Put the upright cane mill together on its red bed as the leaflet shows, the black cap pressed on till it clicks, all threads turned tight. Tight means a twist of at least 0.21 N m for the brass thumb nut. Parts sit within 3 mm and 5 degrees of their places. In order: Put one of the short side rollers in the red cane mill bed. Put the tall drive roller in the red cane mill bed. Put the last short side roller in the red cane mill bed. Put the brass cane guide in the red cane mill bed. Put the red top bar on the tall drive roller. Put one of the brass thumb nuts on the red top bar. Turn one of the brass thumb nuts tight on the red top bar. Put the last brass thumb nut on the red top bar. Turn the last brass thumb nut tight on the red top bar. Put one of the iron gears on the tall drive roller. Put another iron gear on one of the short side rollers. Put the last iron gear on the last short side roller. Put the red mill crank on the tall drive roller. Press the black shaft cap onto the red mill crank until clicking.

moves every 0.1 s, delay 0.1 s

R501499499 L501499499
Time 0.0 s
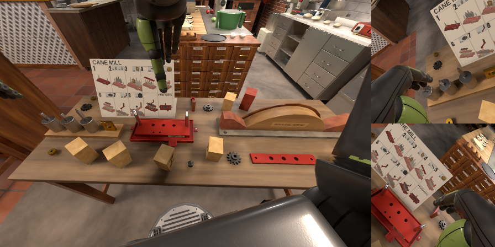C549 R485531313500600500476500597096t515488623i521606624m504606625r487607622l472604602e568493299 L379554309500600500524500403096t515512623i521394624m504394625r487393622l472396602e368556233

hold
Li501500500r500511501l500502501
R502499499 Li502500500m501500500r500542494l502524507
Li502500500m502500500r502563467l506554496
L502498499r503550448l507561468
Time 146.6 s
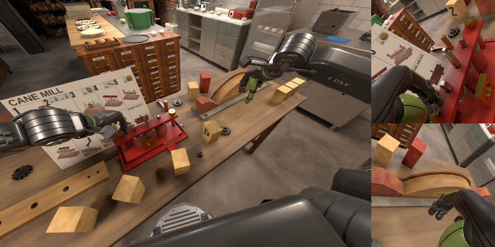C549 R561577357500600500502500600057t515511624i524583626m506582625r490540566l479539559e621540285 L441594318501599511485511402000t514453622i524449625m507447626r490458558l478459553e371547248

L504499480l500500498e498496493
L493499480t502493498i499503499m499506497r500499498l500499498
L484499482t501500500i500500501m499503498
L479499489r500501501l501501501
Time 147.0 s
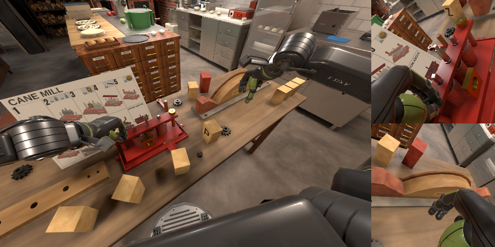C549 R561577357500600500502500600057t515511624i524583626m506582625r490540566l479539559e621540285 L441594310501599511485511402000t514453623i524448625m506447626r490457556l478458551e370546244

L475500497t502500499r500501503l501502502
L474501505i500501499r500501503l501501503
L477502510m500501500r500501503l500501502
L484501515m500501500l500500502
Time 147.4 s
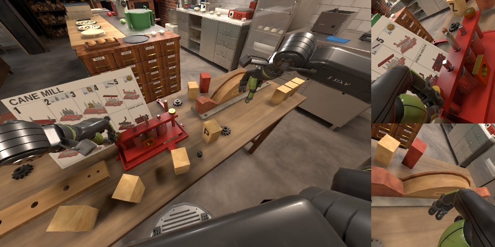C549 R561577357500600500502500600057t515511624i524583626m506582625r490540566l479539559e621540285 L432594309502599511484511402000t515456623i524450625m506448625r490458559l479459553e367548234

L491500519
L502500522t502497499i501496501
L513500522t502497499
L522500517i502494502
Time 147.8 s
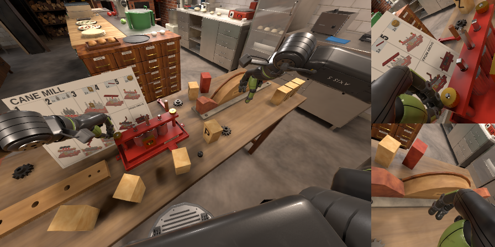C549 R561576357500600500502500600057t515511624i524583626m506582625r490540566l479539559e622540286 L429594317501599511485511402000t513457623i523452623m506448626r490459560l478459555e368548236

L526500509
L522499500t502496499i500501500m500503499r500500501e506495519
L519500493t504492498i499504499m500507497r499500500
L518501489t503491497i498506498m500509496r499499498l501500498
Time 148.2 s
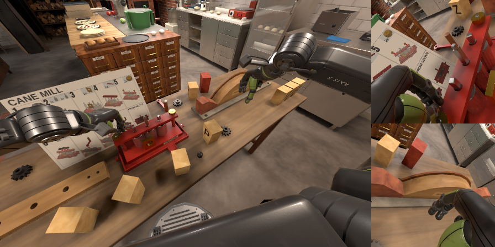C549 R561577357500600500502500600057t515511624i524583626m506582625r490540566l479539559e621540284 L437594320501599511485511402000t514453622i525447625m506446627r490459561l478459555e370547245

L518501487t502491497l500499498
L513500483m499508496r500499497l500499498
L505500479l500499498
L493499477t502494498i499503499m499506497r500499498l500499498
